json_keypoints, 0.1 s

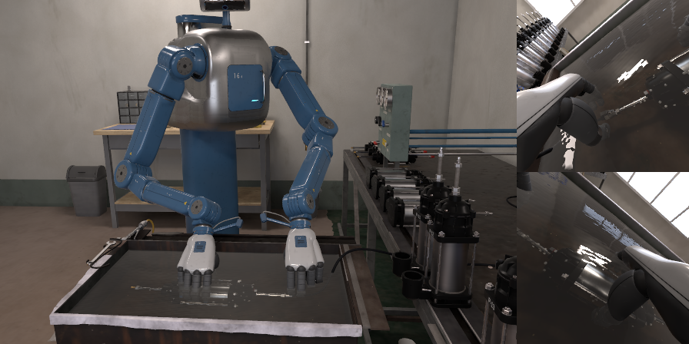R 558 -465 75, 5 -1 -100, 71 -71 4, 105, tips 21 4 177, 29 130 178, 6 130 178, -17 130 172, -39 131 154. L 743 -277 98, 0 0 -100, -76 64 0, 44, tips 21 -34 177, 34 -99 178, 9 -99 178, -15 -57 93, -30 -55 85. Camera 1547 -1061 749, -75 61 -24, 63 77 -2
{"right": {"points": [552.0, -464.5, 194.5, 514.1, -421.3, 72.1, 602.4, -509.3, 77.3], "thumb": [21.2, 3.6, 176.7], "index": [29.4, 129.6, 177.8], "middle": [5.6, 129.7, 177.8], "ring": [-16.9, 130.2, 172.1], "little": [-38.6, 130.6, 153.6]}, "left": {"points": [742.4, -277.5, 217.8, 718.3, -256.8, 97.8, 767.0, -297.9, 97.8], "thumb": [21.2, -34.2, 176.7], "index": [33.5, -99.2, 177.9], "middle": [9.2, -99.2, 177.5], "ring": [-14.6, -57.4, 93.1], "little": [-30.1, -55.5, 84.6]}}

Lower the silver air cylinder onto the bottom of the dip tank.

{"right": {"points": [547.7, -463.1, 239.0, 511.7, -420.6, 115.8, 599.8, -508.6, 122.8], "thumb": [21.2, 3.3, 176.8], "index": [30.4, 129.2, 178.8], "middle": [5.6, 130.1, 177.9], "ring": [-17.9, 130.2, 173.1], "little": [-39.6, 132.6, 152.6]}, "left": {"points": [739.7, -275.9, 264.2, 716.9, -256.8, 143.6, 765.8, -298.1, 144.8], "thumb": [21.4, -34.7, 176.4], "index": [33.5, -99.3, 177.9], "middle": [9.5, -99.3, 178.2], "ring": [-14.6, -57.4, 94.1], "little": [-29.5, -55.4, 84.5]}}
